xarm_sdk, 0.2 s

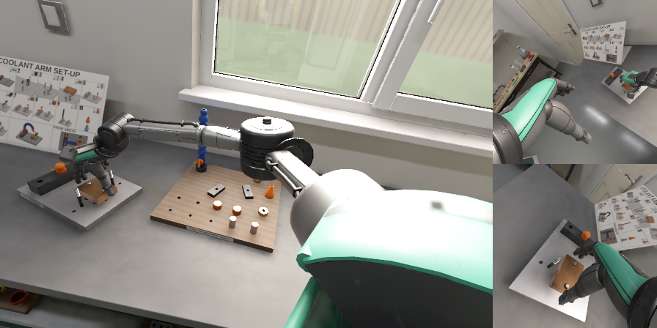R 705 -240 61, 2 0 -100, 97 25 2, 93, tips 16 -8 124, 24 100 126, 6 101 126, -10 41 58, -22 41 53. L 556 -38 488, 0 0 -100, -100 0 0, 96, tips 15 12 123, 21 -106 124, 4 -106 125, -13 -107 122, -28 -104 102. Base. Head -53 26. Camera 136 -74 487, 45 -72 -53, -79 -60 14
right.set_servo_cartesian([705.2, -240.3, 61.3, 179.1, 0.0, 104.5])
right.set_gripper_position(827)
right.move_thumb(15.8, -7.7, 124.4)
right.move_index(24.3, 100.2, 125.8)
right.move_middle(6.1, 101.1, 125.6)
right.move_ring(-9.7, 41.5, 58.2)
right.move_little(-22.0, 40.9, 52.9)
left.set_servo_cartesian([556.1, -38.2, 487.8, 179.9, -0.1, -90.0])
left.set_gripper_position(850)
left.move_thumb(15.1, 12.0, 123.1)
left.move_index(21.1, -105.7, 124.2)
left.move_middle(4.0, -106.2, 125.3)
left.move_ring(-12.5, -106.9, 121.5)
left.move_little(-28.1, -104.4, 102.2)
base.move(0.0, 0.0, 0.0)
head.move(-53.4, 26.3)

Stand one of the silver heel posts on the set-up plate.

right.set_servo_cartesian([704.1, -240.2, 84.8, 179.2, 0.0, 104.5])
right.set_gripper_position(850)
right.move_thumb(14.8, -11.5, 123.3)
right.move_index(24.2, 103.2, 124.9)
right.move_middle(6.0, 103.6, 125.4)
right.move_ring(-9.8, 40.5, 63.1)
right.move_little(-22.0, 39.9, 56.9)
left.set_servo_cartesian([555.5, -38.2, 488.4, 180.0, -0.1, -90.0])
